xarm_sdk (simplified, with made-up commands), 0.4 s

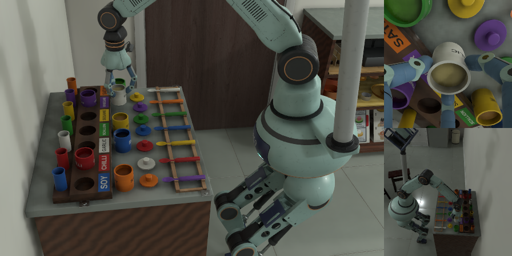R 494 -184 76, 0 0 -100, -43 90 0, 42, tips 0 -28 145, 26 15 146, -25 14 145. Base. Camera 508 1052 776, -18 -80 -57, -98 19 4
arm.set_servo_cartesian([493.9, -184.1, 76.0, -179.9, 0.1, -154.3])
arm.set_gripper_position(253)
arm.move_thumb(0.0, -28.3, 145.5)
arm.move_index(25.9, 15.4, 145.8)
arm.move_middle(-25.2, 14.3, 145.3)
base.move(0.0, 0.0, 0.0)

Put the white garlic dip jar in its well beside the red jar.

arm.set_servo_cartesian([521.3, -123.2, 125.4, -180.1, -0.3, -153.4])
arm.set_gripper_position(163)
arm.move_thumb(0.0, 0.1, 131.4)
arm.move_index(-9.4, -5.4, 122.5)
arm.move_middle(8.6, -4.7, 123.2)
base.move(0.1, -0.1, 0.0)
